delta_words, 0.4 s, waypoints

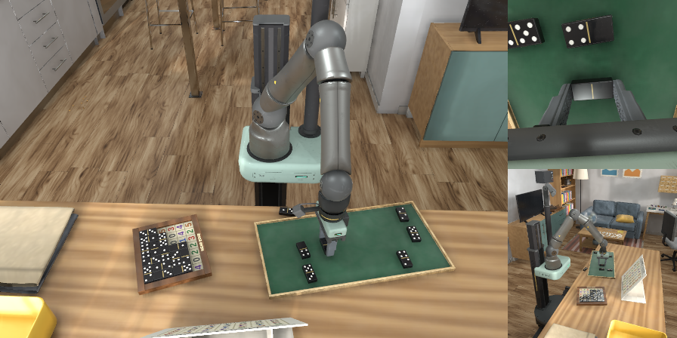R 179 882 680, 0 100 0, -19 0 98, 50. Base. Camera 912, -2 66 75, 100 3 0

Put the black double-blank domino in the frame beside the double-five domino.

R left 47 up 35 away 3 tipaway 0 close 8 B500500500
